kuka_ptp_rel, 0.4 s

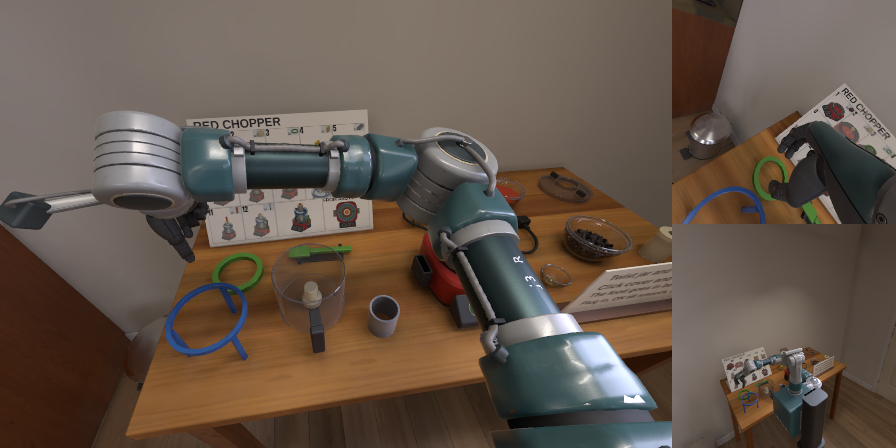R joints 98 7 -79 103 63 -88 72, 468 188 174, 3 2 -100, 92 40 3, 40, tips 15 19 125, 24 74 125, 6 74 125, -10 40 66, -21 39 60. Torso joints 616. Base. Camera 137 -13 485, 74 -11 -67, -15 -99 0

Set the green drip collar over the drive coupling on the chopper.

PTP_REL {A1 -3.98, A2 6.18, A3 -1.50, A4 3.32, A5 -1.58, A6 4.39, A7 -5.31}
GRIP(26.8)
SET_thumb({thumb_x 0.6, thumb_y 7.1, thumb_z -1.0})
SET_index({index_x -0.5, index_y -3.8, index_z -0.5})
SET_middle({middle_x 0.0, middle_y -3.6, middle_z -1.5})
SET_ring({ring_x 0.0, ring_y 0.0, ring_z -1.0})
SET_base({forward 0.1, left 0.3, turn_left 0.01})
